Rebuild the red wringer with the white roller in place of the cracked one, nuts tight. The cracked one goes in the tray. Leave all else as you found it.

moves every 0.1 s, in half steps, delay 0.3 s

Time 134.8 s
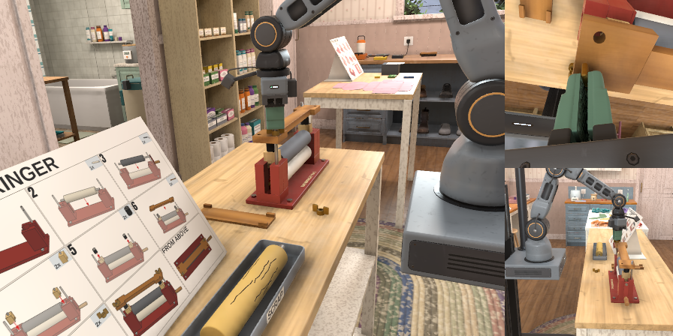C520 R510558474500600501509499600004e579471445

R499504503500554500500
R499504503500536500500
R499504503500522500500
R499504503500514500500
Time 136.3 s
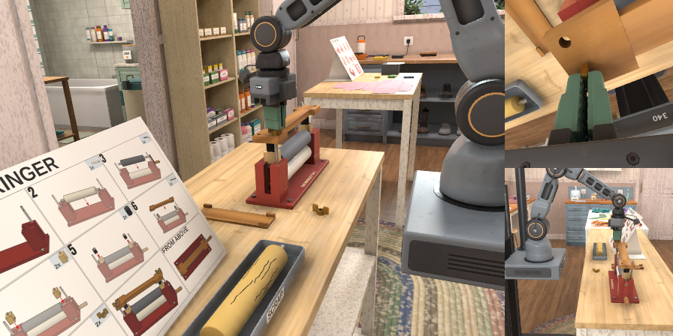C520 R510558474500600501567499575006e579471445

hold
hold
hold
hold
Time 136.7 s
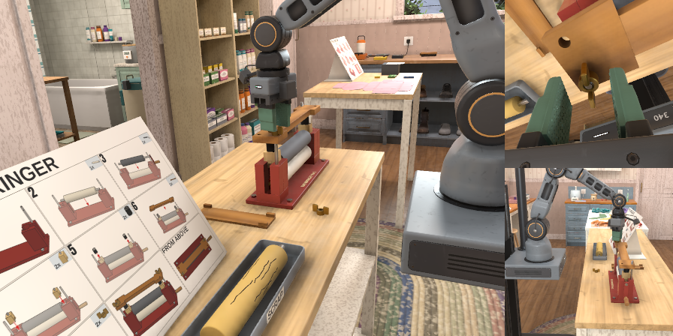C520 R510558474500600501567499574042e579471445

R499490503
R499466503
R516458493
R551472473498496501500
R572500460498494501500
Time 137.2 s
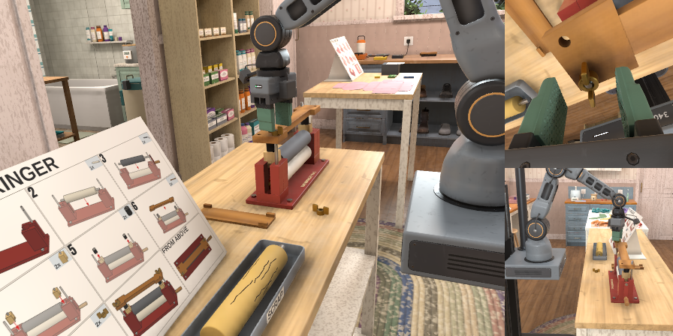C520 R510557474500600501567499574046e580471444

R574528459499494498500
R556558469499496498500
R535584480
R521600489
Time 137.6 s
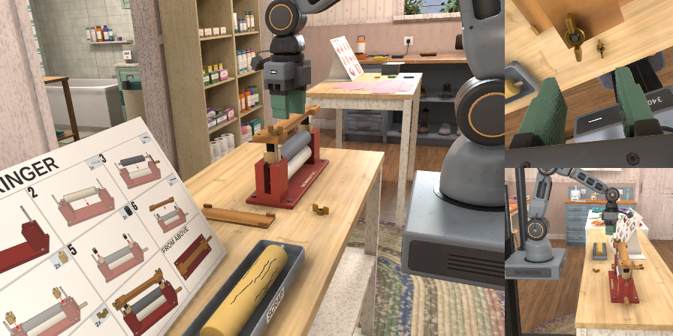C520 R519551469499600500566500575046e591468440

R516604493499498498500
R516604493
R518602492498498501500
R515590494
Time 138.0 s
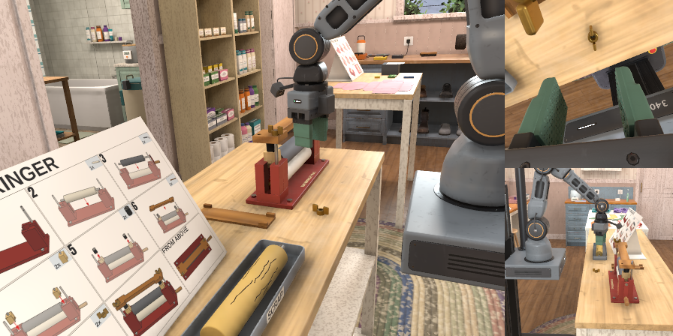C520 R528567463500600500564500576046e591468439

R508572499
R503548501
R499522503
hold
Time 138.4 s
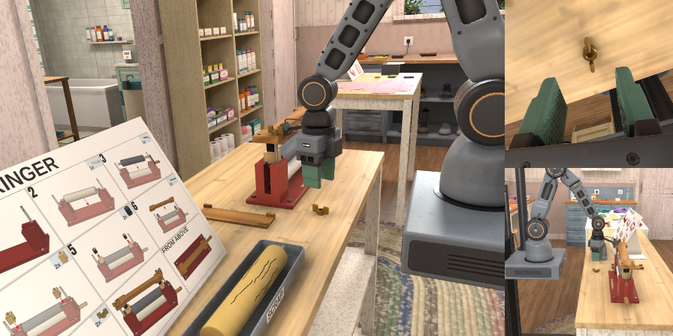C520 R532589461500600499563500577046e578472444

hold
hold
hold
R499520503
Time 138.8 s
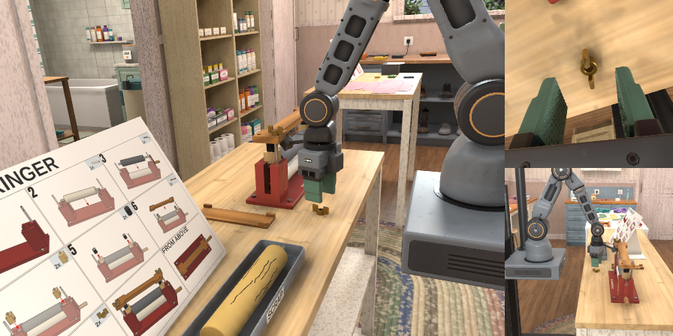C520 R532595461500600499563500577046e573474446

R499536503500498500500
R499540503
R500532500
R500520500
R499508503
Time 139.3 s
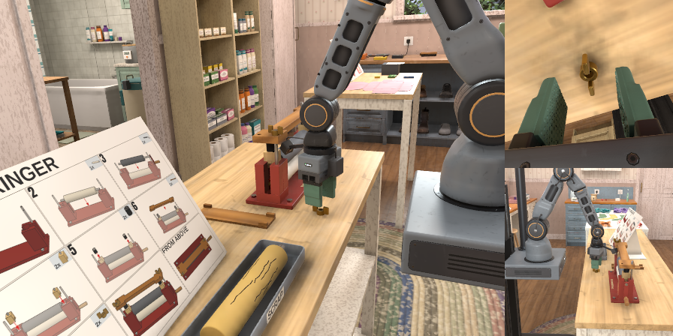C520 R532599461500600499563500578046e570475447

hold
hold
R499502503500500500460
R499502503500500500460
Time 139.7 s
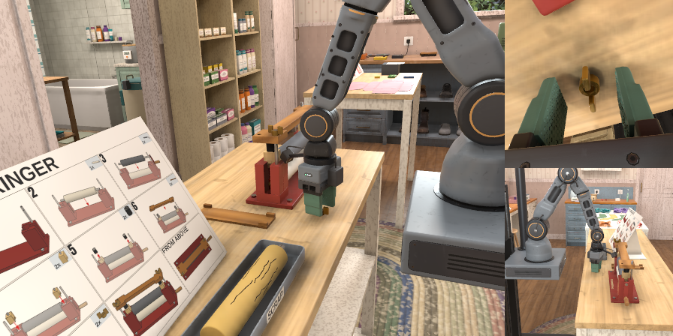C520 R532603461500600500563500578046e566478448

R501504502500500500460
hold
hold
R499502503500500500463
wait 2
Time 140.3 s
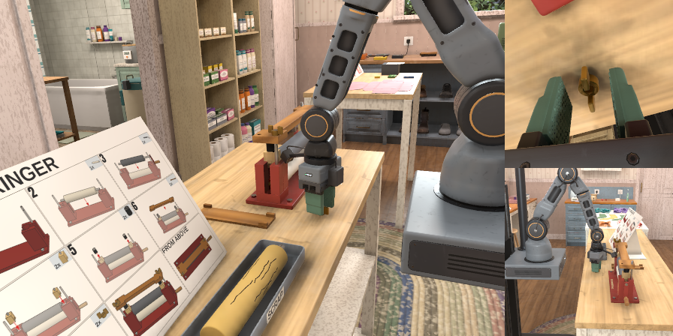C520 R532603461500600500563500578032e567478448

hold
hold
hold
hold
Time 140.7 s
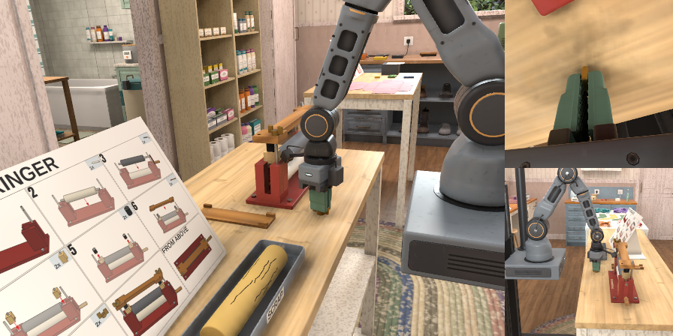C520 R532603461500600500563500578005e567478448

R499498503
R499476503
R500448504
R499420513
R498404525
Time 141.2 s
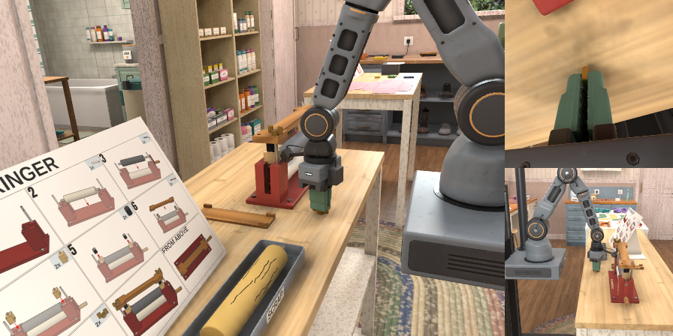C520 R532602461500600500563500578004e567477448

R498398529
R498398531
R497398532
R497398534
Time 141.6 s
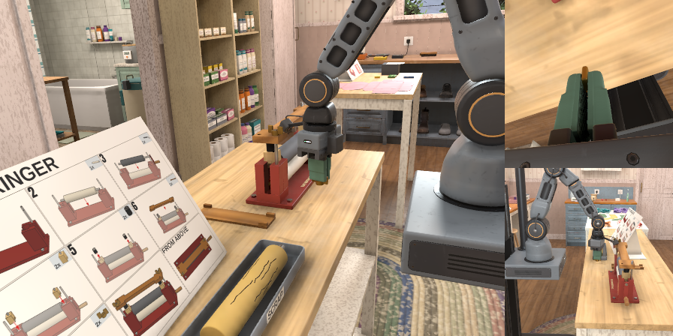C520 R532583464499600500563500578004e581471444

R497402543
R498410555
R497432578
R499456597
